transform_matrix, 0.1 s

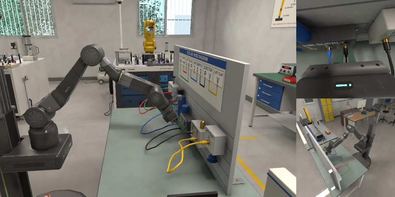R 807 -106 93, 63 0 -77, 0 -100 0, 13. Base. Camera 539 -1083 570, 9 95 -31, 100 -9 0
matrix: 0.774 0.002 0.634 0.807 0.001 -1.000 0.002 -0.106 0.634 0.000 -0.774 0.093; gripper: 0.013
base: 0.000 0.000 0.000

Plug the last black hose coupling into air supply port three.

matrix: 0.774 0.002 0.633 0.807 0.001 -1.000 0.001 -0.106 0.633 0.000 -0.774 0.093; gripper: 0.028
